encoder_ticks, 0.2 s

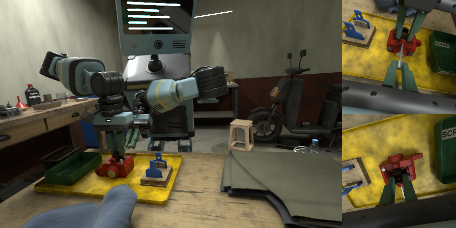R joints 150 18 -114 92 -66 75 73, 530 -67 874, 0 -1 -100, -12 -99 1, 17. L joints 131 2 -100 123 45 -100 114, 448 -57 860, 76 -9 -64, -12 -99 0, 13. Torso joints 287. Base. Camera 1008 176 1097, -96 -13 -23, -12 99 -8
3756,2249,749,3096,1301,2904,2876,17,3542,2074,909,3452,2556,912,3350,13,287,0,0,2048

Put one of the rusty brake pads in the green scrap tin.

3779,2252,768,3083,1322,2936,2866,0,3542,2074,909,3452,2556,912,3350,0,287,0,0,2048
